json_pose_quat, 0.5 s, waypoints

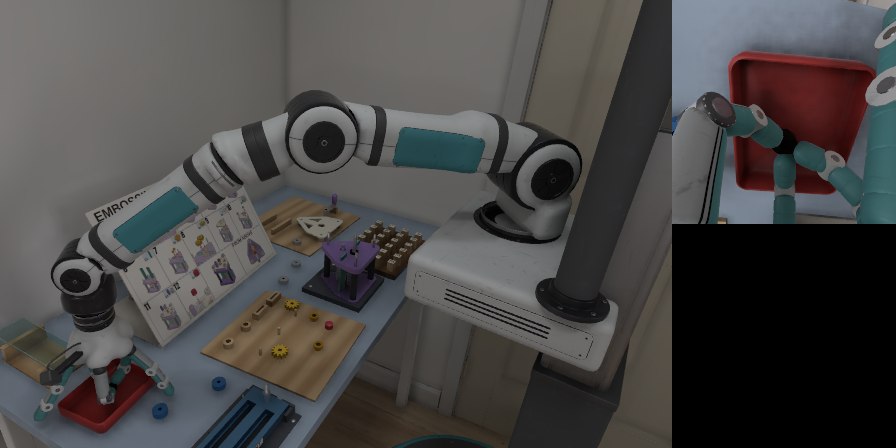R 565 489 28, 0 0 -100, 79 -62 0, 15, tips 0 -16 132, 102 -33 138, 10 12 133, -8 12 133, -94 -31 143. Base. Camera -65 792 686, 47 -75 -46, -83 -55 5
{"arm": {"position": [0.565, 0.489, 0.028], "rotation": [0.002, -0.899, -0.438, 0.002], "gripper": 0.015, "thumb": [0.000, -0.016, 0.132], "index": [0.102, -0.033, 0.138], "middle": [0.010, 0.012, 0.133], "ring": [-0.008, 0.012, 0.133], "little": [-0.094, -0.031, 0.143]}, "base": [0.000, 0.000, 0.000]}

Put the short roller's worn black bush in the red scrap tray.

{"arm": {"position": [0.566, 0.489, 0.014], "rotation": [0.002, -0.899, -0.438, 0.000], "gripper": 0.017, "thumb": [0.000, -0.017, 0.132], "middle": [0.011, 0.013, 0.133], "ring": [-0.008, 0.014, 0.133], "little": [-0.093, -0.031, 0.143]}}
